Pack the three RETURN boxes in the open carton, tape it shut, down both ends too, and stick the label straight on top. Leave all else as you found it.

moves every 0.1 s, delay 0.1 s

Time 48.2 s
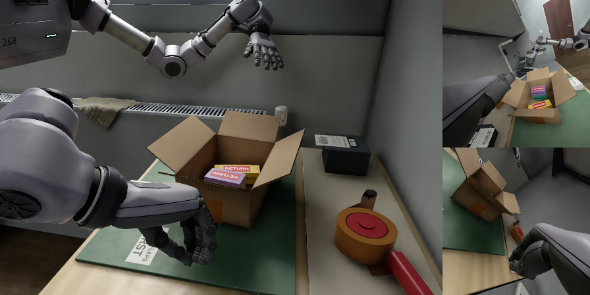C525 R488574328537593494570476567000t514541624i521551626m505550625r489551622l471552609e385562338 L521549476480593469481527594028t554396575i530357597m505347602r480356598l456378585e456547521

R495504529516498492500 L494533512501495495500t500500499
R495504529515497492500 L493541515501493493500t499500500
R495505529515497492500 L494542515501494492500t501501500
R496505529516497492500 L495543515501495493500t502501500
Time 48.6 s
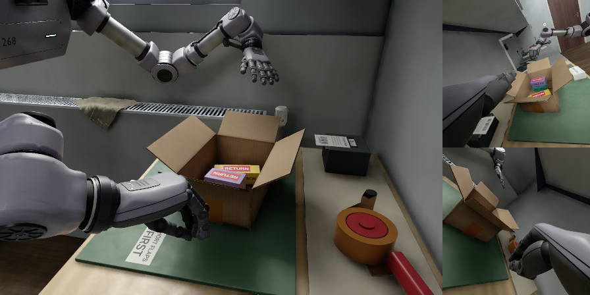C525 R486576341547586516564453561000t514541624i521551626m505550625r489551622l471552609e376564338 L519563481490595469477528593028t554396574i530357597m505347602r480356598l456378585e448553528

R496504528516498492500 L494542513500495493500
R496504528515498492500 L491542509500495493500
R495505529515497493500 L487542504501496493500
R496505529515497493500 L484536490501496494500
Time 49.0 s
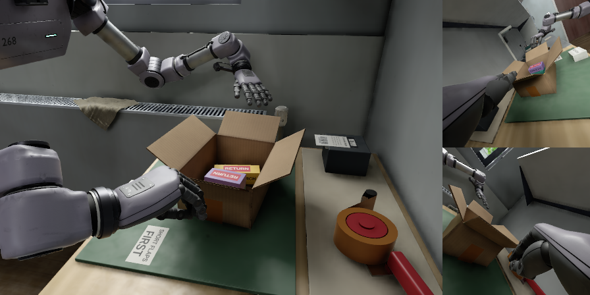C525 R485577355556574537555433550000t514541624i521551626m505550625r489551622l471552609e369567341 L516581486502595470473530591029t556396574i530357597m505347602r480356598l456378585e435559535

R497504528514498493500 L482524477500498495500
R501496527509498495500 L489503474500504497500
R506487526503497499500 L499483478500511499500
R511482527499497501500 L508477479499515499500
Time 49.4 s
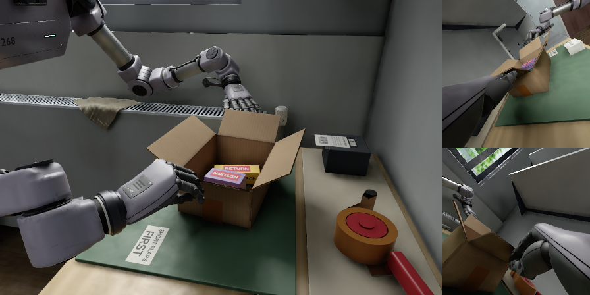C525 R484577368560562550548422540000t514541624i521551626m505550625r489551622l471552609e367572348 L510588478507595470477531592029t556396574i530358598m505347602r480356598l456378585e426566532

R511482527498497502500t501505499 L511482477497517499500
R508486528498497503500 L510491475496518500500i500496496
R508490529497496503500 L510497476496517501500i500497497
R509493531497496503500 L511501474497517500500
